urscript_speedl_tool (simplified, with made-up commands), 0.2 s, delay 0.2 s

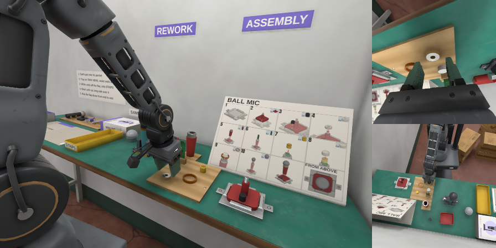R -39 274 500, 19 94 27, -81 0 58, 50. Base. Camera 319, 2 25 97, 100 -7 0

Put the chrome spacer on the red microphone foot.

speedl(in_tool([0.000, 0.000, 0.000, 0.00, 0.00, 0.00]), a=5)
rq_move(120)
set_base([0.000, 0.000, 0.00])
